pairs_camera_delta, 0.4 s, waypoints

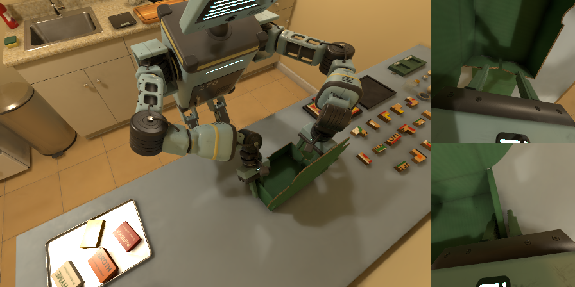R 157 178 716, 24 90 36, -85 38 -37, 20. L 346 38 750, 0 55 83, -55 -70 46, 60. Base. Camera 1584, -2 -57 -82

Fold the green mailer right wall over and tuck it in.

R: position x=-4 y=+17 z=+15 rotation rx=-0.4 ry=-0.5 rz=+1.0 grip=-2 | L: position x=+1 y=+7 z=+11 rotation rx=+1.1 ry=-0.1 rz=+0.0 grip=+1 | base forward=+0 left=+0 turn_left=+0.0
